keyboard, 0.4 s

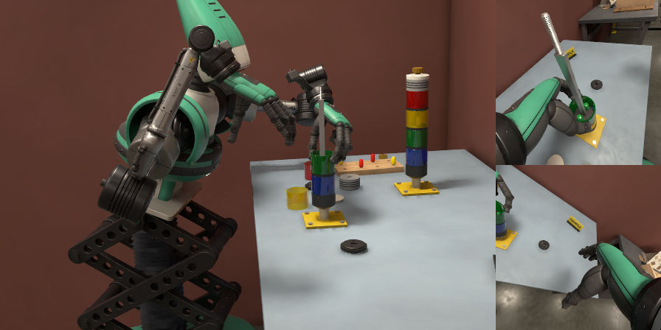R 10 300 1275, 0 100 0, 98 0 -22, 96, tips 15 -12 123, 21 106 124, 4 106 125, -13 107 122, -28 104 102. L 163 414 1529, -28 91 -31, -74 0 67, 51, tips 15 -9 125, 24 -76 125, 7 -74 125, -10 -43 56, -22 -42 51. Base. Camera 580, -1 27 96, 100 6 0

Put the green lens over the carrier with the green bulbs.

L> z3 thumb 0 16 1 index 1 -7 1 middle 0 -10 2
